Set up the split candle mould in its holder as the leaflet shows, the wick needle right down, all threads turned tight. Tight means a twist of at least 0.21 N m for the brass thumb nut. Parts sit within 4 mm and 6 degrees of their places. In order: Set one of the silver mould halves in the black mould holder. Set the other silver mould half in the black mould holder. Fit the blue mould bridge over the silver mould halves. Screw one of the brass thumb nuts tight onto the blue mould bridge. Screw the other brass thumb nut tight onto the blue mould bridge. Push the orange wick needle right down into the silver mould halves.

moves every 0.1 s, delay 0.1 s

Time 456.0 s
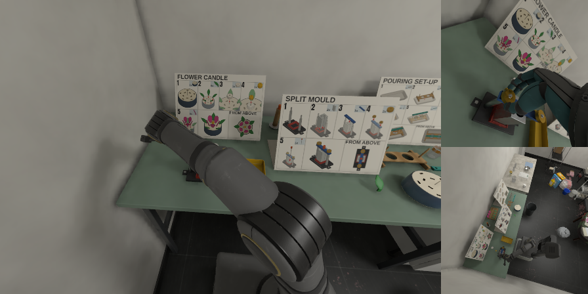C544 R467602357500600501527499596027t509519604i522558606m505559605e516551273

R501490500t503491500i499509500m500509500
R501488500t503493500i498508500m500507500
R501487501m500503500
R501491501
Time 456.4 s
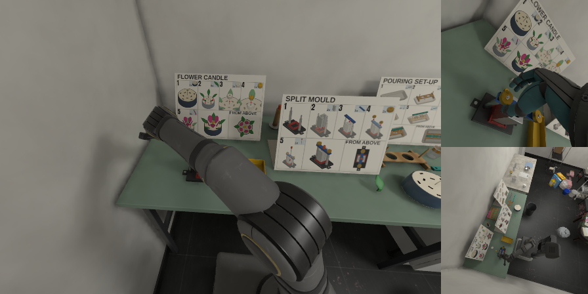C544 R467599357500600501527499596043t512511604i521567606m505568605e516551273

R501495501
R501498500
hold
hold
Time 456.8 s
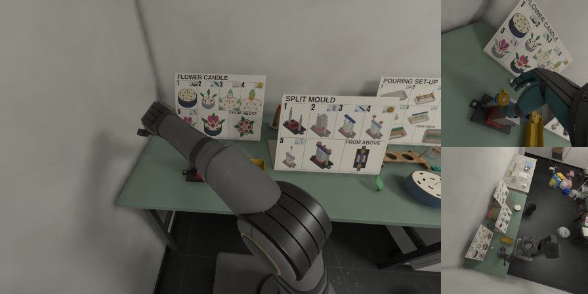C544 R467597357500600501527499596044t512511604i520568606m505568605e516551273

Ri500501500m500499500
Rt500495501i498506501m499491496
Rt500487500i496514500m499475482
Rt500482499i495516499m500471466
Rt501483498i495515497m500479463
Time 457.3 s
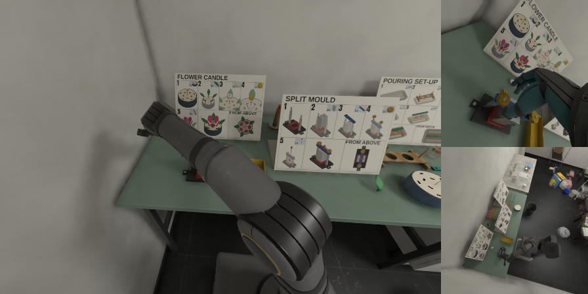C544 R467597357500600501527499596049t512500605i517580606m504544589e516551273

Ri496509498m501492477
Rm501498491
Rm500500496
hold
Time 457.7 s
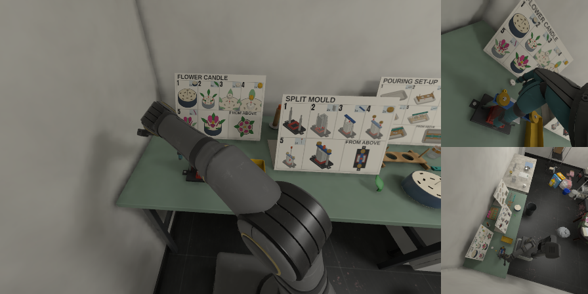C544 R467597357500600501527499596061t513489603i513589604m505536564e516551273

R504499502501497501500t500510501i500495501
R508498506504493502500t500516501i500489501m500500499
R514496510508488504500t500515501i500489501
R519495513511485505500t500512500i500488500
R521495514512483505500i500487500
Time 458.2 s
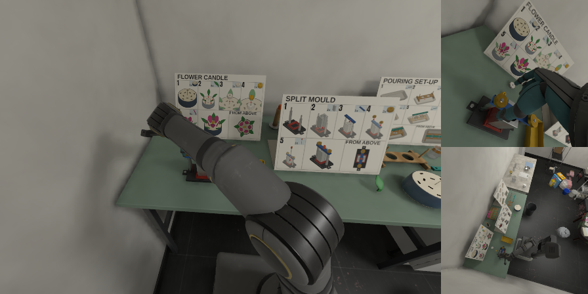C544 R469597359497600506518494598041t513504604i513578605m505537563e523548271

R522495515512481504500t500507500i500489500
R523495516512480503500t500505500i500494500
R524495517512480501500i500497500
R524495517512480500500t500513498i501488498m500500498
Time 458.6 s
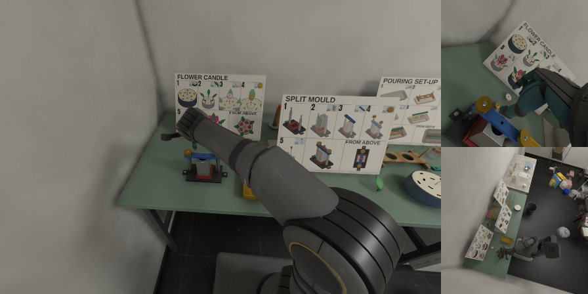C544 R475595364491598517499482598028t513511604i513566605m505537563e530546268

R524495518510479498500t500499500i500499500m500500499
R525495519509479496500t500499500m500500501
R525494520508479495500i499506501m500500501
R525494520507479493500
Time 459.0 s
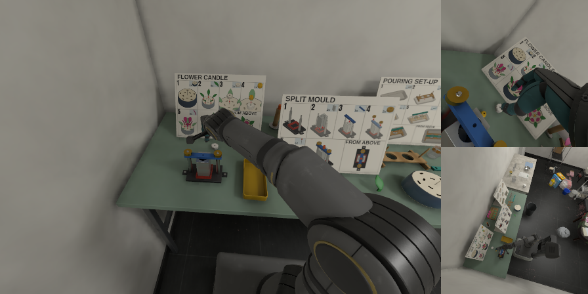C544 R484593371487595527471470591024t513514604i513564605m505537562e536545267

R525494521506479492500
R524494520506479492500
R522494518506480493500
R519494516505482494500
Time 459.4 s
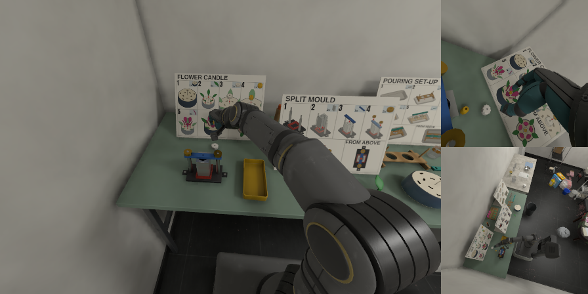C544 R492592378488594531447468579025t513513604i513566605m505537562e534546270

R515495513505486496500
R510497509503490497500
hold
hold
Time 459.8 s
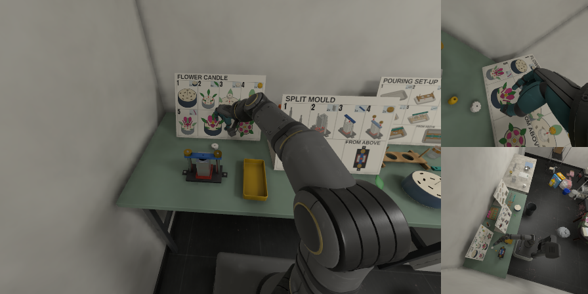C544 R497590383488593534434467567025t513513604i513566605m505537562e533547274

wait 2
R501499500
R501494500e499494499
R501487500e499487500
R501479500e499479500
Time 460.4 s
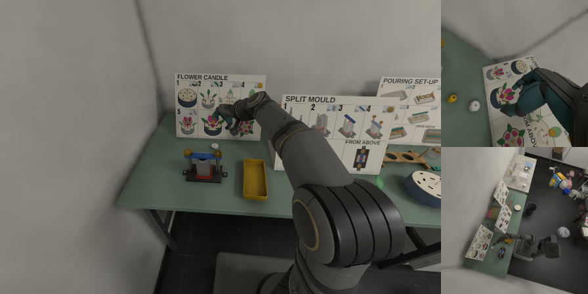C544 R497590383488593534433467567025t513513604i513566605m505537562e532546274

R501473500e500475500
R501468501e500473499
R501469501e500473500
R501471500e500473500
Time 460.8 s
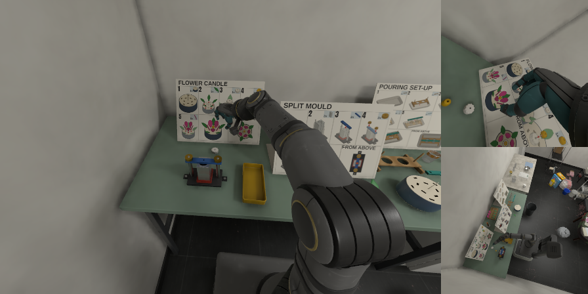C544 R497589383488593534433467567025t513513604i513566605m505537562e532546274

R501472500e500473499
R500472500e500473499
R500473500e500473500
R500474500e500473500
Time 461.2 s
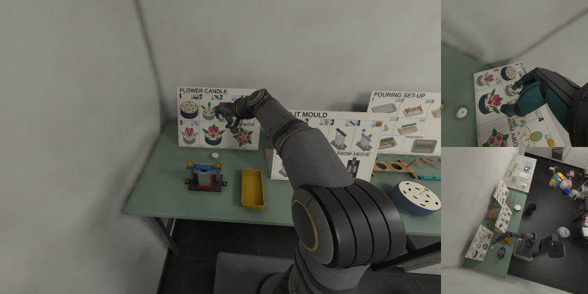C544 R497588383488593534433467567025t513513604i513566605m505537562e532546274

R501473500e500473500
R501474501e500473500
R501473501e500473500
R501473501e500473500
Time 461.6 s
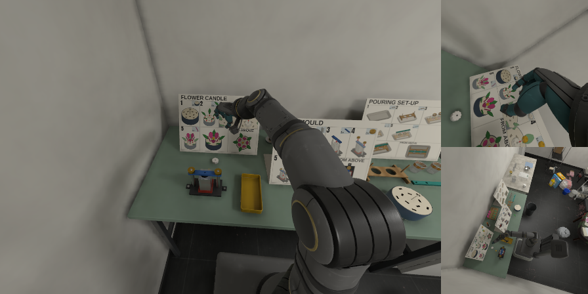C544 R497589383488593534433467567025t513513604i513566605m505537562e532546274

R501473500e500473499
R501476500e500473500
R501481500e500475500
R501488500e500483500
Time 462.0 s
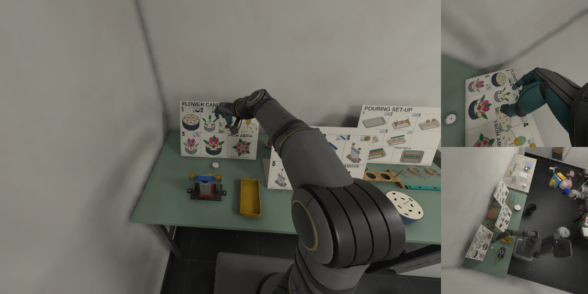C544 R497589383488593534433467567025t513513604i513566605m505537562e532547274

hold
hold
hold
R501499501 B500499500
B503492500
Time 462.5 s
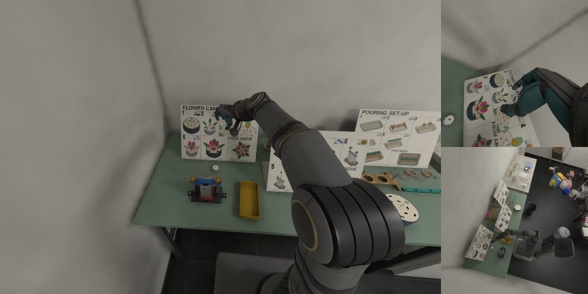C544 R497590383488593534433467567025t513513604i513566605m505537562e532547274

B507480501
B512466501
B515454502
B518446502
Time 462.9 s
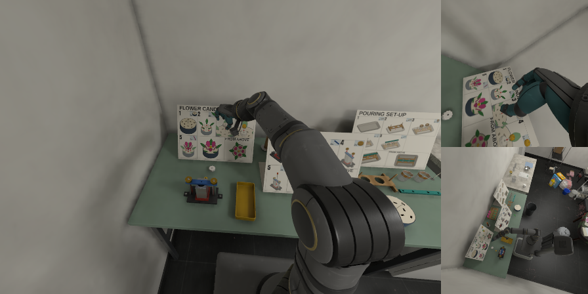C544 R498590383488593534433467567025t513513604i513566605m505537562e536547275

B520442502
B520441502
B519444502
B516451502
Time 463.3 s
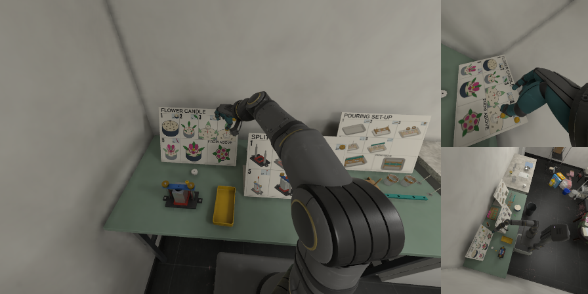C544 R497590383488593534433467567025t513513604i513566605m505537562e535547275

B513461501
B509474501
B505488500
B508498500
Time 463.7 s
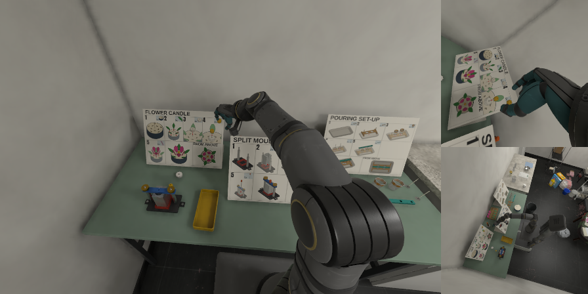C544 R497590383487593534433467567025t513513604i513566605m505537562e531547274

B519501500
B534500501
B547500501
B556500500
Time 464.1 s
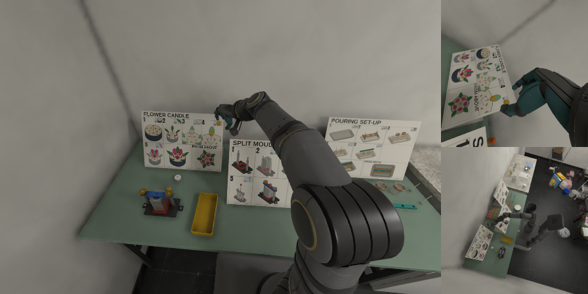C544 R497590383488593534433467567025t513513604i513566605m505537562e532547278

B560500500
B560500500
B555500501
B546500501
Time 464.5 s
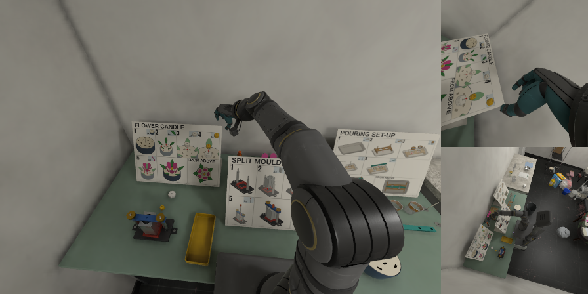C544 R497590383488593534433467567025t513513604i513566605m505537562e532547274

B533500500
B518500500
hold
hold
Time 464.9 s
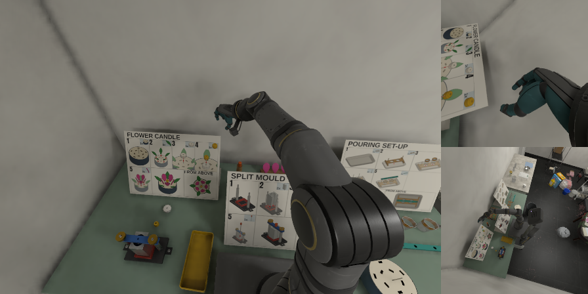C544 R497591382488593533433467567025t513513604i513566605m505537562e532547273

hold
hold
hold
hold
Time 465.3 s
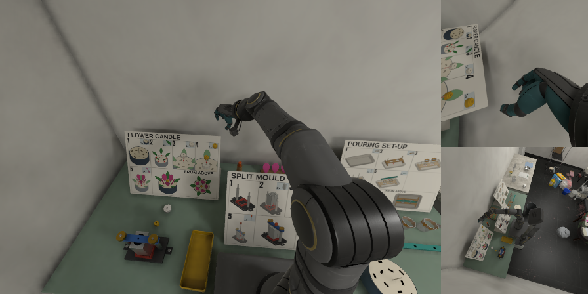C544 R497590383488593534433467567025t513513604i513566605m505537562e532547274

R502501500500499500500
R506509498501495498500
R511520496501491495500
R516531494502486492500
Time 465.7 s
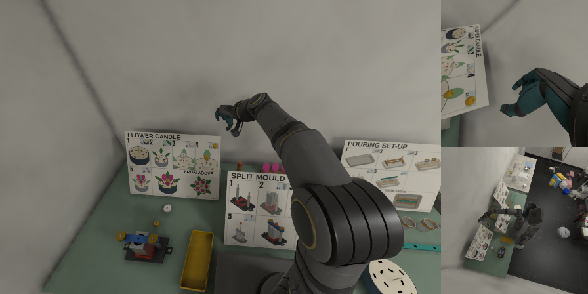C544 R499593382488593534429468563025t513513604i513566605m505537562e533547275

R519537493502483490500
R520541492502481490500
R521542492501480490500
R521542492501480489500
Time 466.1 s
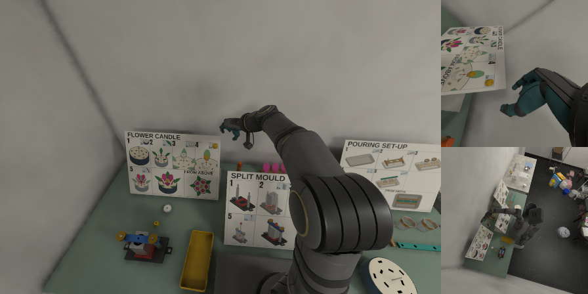C544 R505607380492594534414476546025t513513604i513566605m505537562e532548279

R521541492501480489500
R521541491500480488500
R521540492500481488500
R519539493500483488500
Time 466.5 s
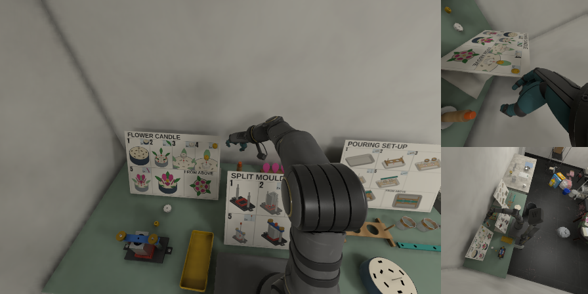C544 R513621377497594534403488523025t513513604i513566605m505537562e531551285

R517536494500485489500
R513532495500489492500
R508527496500492495500
R505517498500496497500
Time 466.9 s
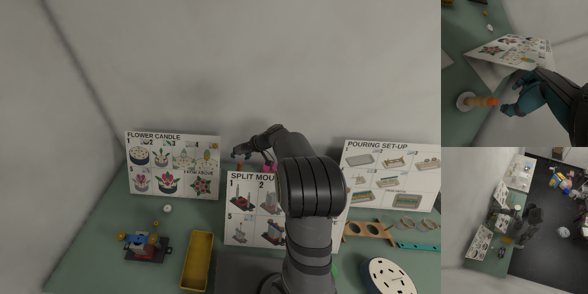C544 R517633375502594534400499509025t513513604i513566605m505537562e531554291

R502508499
hold
hold
hold
hold
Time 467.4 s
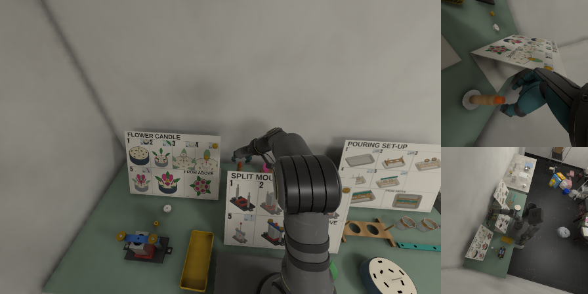C544 R518635375503594534400500507025t513513604i513566605m505537562e530554291

hold
R501509504t500505500i500495500e495505508
R501518507499500501500e494510514
R501523509t500505500i500495500
R501521508t500504500i500495500
R501514505t500504500i500495500
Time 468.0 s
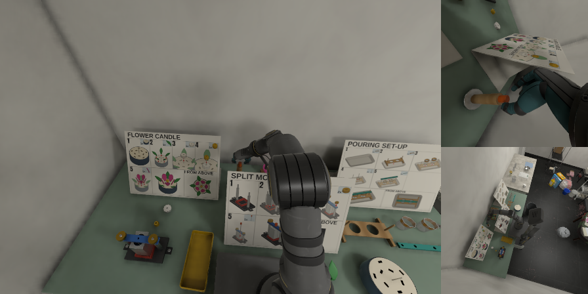C544 R518641377502594533400500507018t513518604i513561605m505536562e529558296

Ri500495500
Rt499504500i500494500
Rt499504500i500494500
Ri500494500
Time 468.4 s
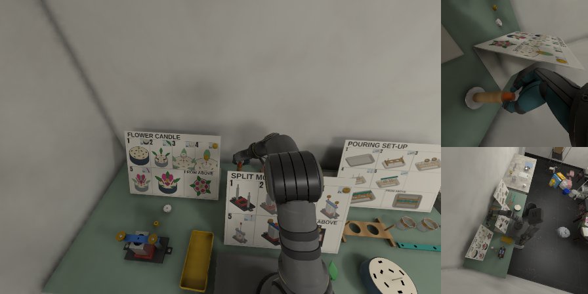C544 R518643378502594534400499507011t513522604i513555606m505536562e529558298

Rt500504500i500494500
Rt500504500i501494500
Rt501500500i500498499
Rt501505499i501494498m500500499
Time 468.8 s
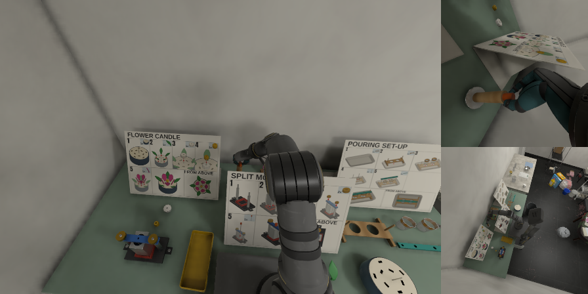C544 R518643378502594534400499507006t512524605i513550606m505536562e529558297

Rt501510497i502489496m500500497
Rt501514495i502487495
Rt501513496m500500497
Rt501514496i502487495m500500497
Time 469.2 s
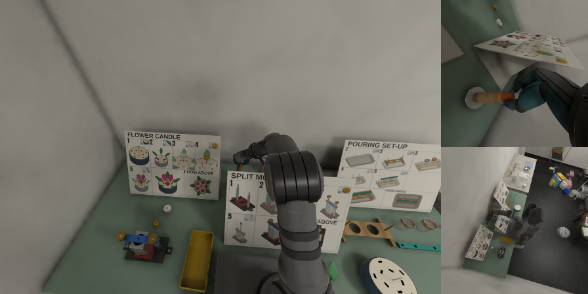C544 R518643378502594534400499507005t513525604i513548605m505537560e529558297

hold
Rm500500497
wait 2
R501486500t501513496m500500498
R501472500
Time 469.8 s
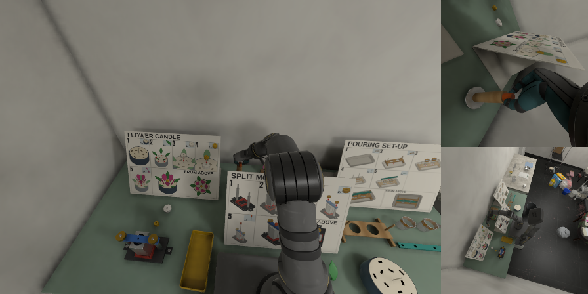C544 R518643378502594534400499507005t513525604i513548605m505537556e529558297

R501460500
R500456500m500500498
R500455500
R501455500
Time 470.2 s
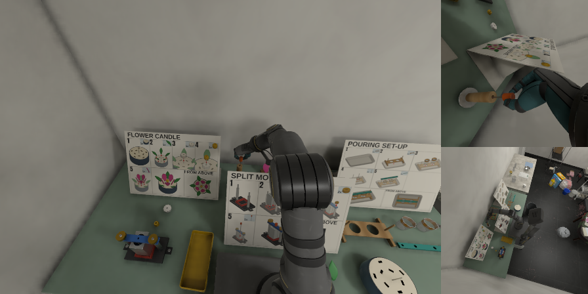C544 R518632378502594534400499507005t513525604i513548605m505537554e530555293

R501455499
R500454499
R498449498500502503500
R497444496500503505500
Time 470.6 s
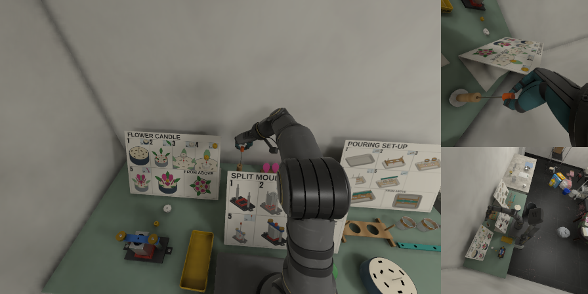C544 R518614377502594534400499507005t513525604i513548605m505537553e532551287

R496440494500504506500
R496438492500504506500
R495438492500505506500
R495439492500505506500
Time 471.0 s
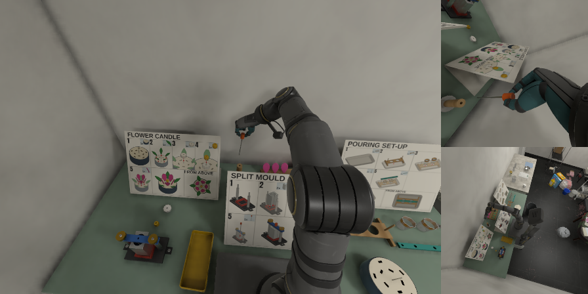C544 R516593375497594534401493512005t513525604i513548605m505537553e534549281

R495443493499505505500
R495448494499504504500
R496458496499503503500e497500500
R497468497500503503500e497500501
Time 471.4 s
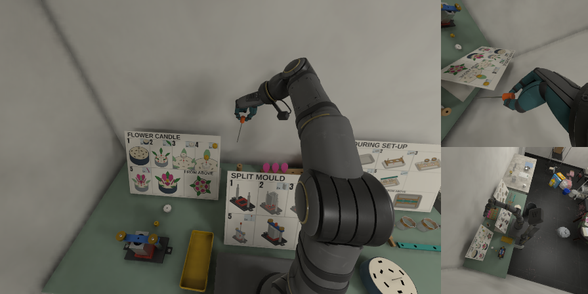C544 R514574373494594533402488518005t513525604i513548605m505537553e535548279

R499481498
R500491499
hold
hold
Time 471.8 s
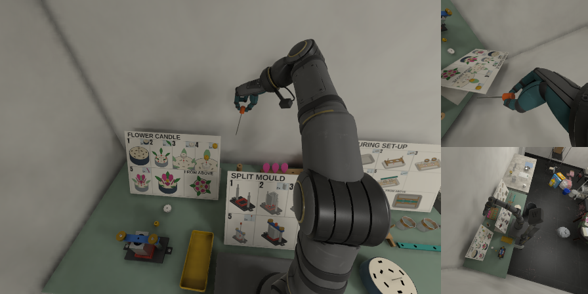C544 R513567372493594533403486520005t513525604i513548605m505537553e534548280

hold
B497500500
B486500500
R501499499 B471500500
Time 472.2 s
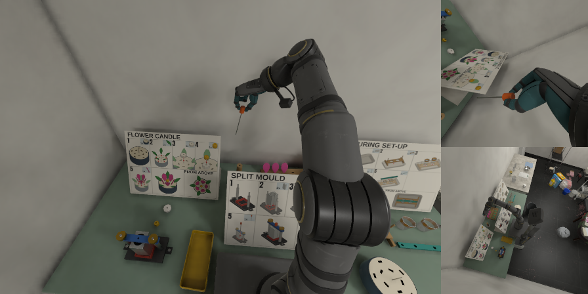C544 R513568372493594533403486520005t513525604i513548605m505537553e534548278

B456500499
B446500499
B441500499
B441500499
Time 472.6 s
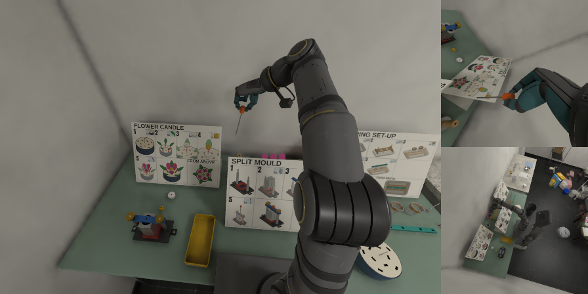C544 R513567372493594533403485520005t513525604i513548605m505537553e534548280

B445500499
B454500499
B466500500
B482500500
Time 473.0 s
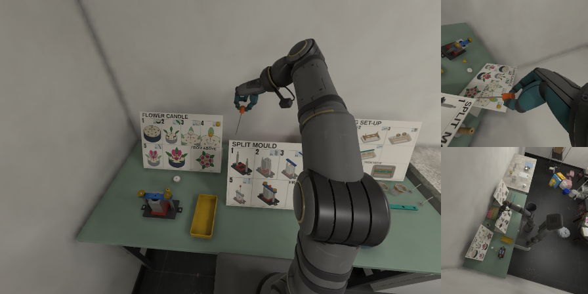C544 R513567372493594534403485520005t513525604i513548605m505537553e534548281

B493503500
B496511500
B493521500
B488532500
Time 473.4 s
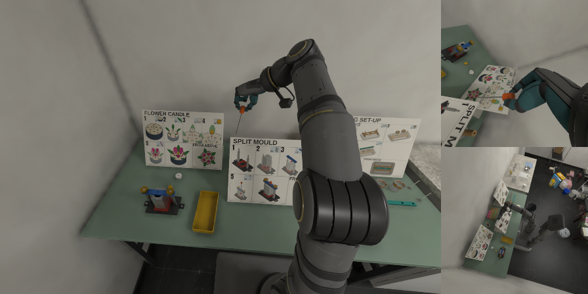C544 R513568372492594533403485520005t513525604i513548605m505537553e533548279

B484541500
B481550500
B479556500
B477561500
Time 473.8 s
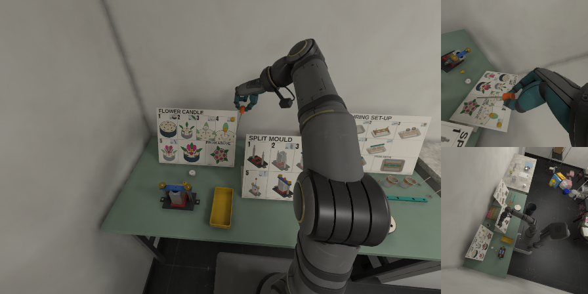C544 R513567372493594533403485520005t513525604i513548605m505537553e534548279

B476564499
B475565499
B476563500
B477560500
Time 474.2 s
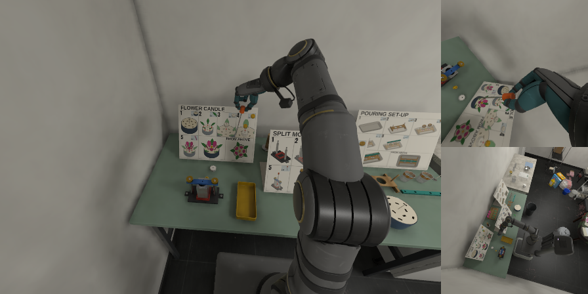C544 R513567372493594534403486520005t513525604i513548605m505537553e535548280

B479555500
B481548500
Rt502514496i502488496m500501499 B485540500
B488530500
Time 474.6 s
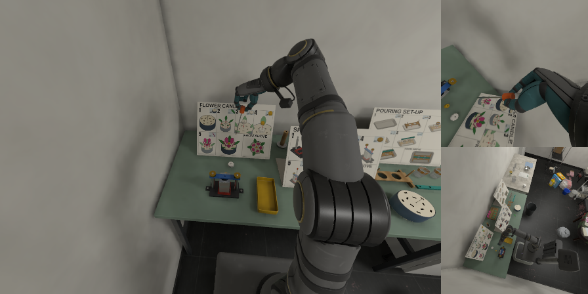C544 R513567372493594534403486520005t513525604i513548605m505537553e535548280

B492520500
hold
hold
hold
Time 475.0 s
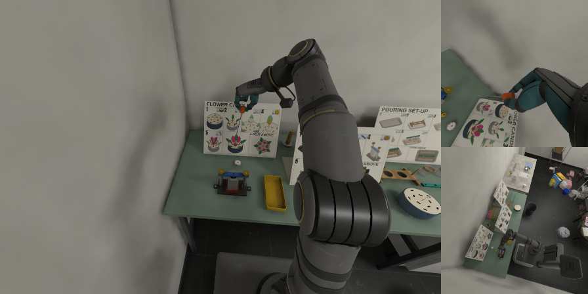C544 R514567372493594534403486520005t513526604i513549606m505538552e535548280

hold
hold
hold
hold
